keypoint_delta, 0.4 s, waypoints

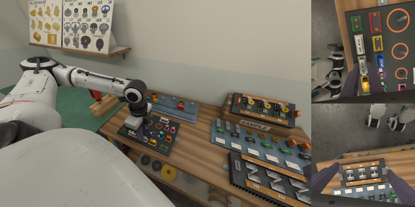R 364 236 25, 0 100 0, -75 0 66, 128. L -63 444 285, 0 100 0, 42 0 91, 20. Base. Head 41 40. Camera 472, 0 64 77, 100 0 0

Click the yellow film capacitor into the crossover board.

R500500500 L500489501502499504498499495 B500500500
